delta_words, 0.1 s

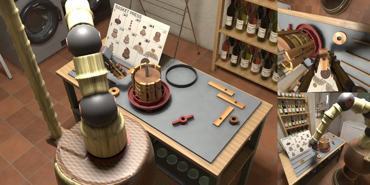R -179 1178 1331, 53 85 -2, -77 49 40, 29. Base. Camera 1315, -5 71 71, 100 7 0

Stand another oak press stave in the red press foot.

R left 3 up 19 near 19 tipnear 15 ccw 13 tipright 5 close 9 B500500500
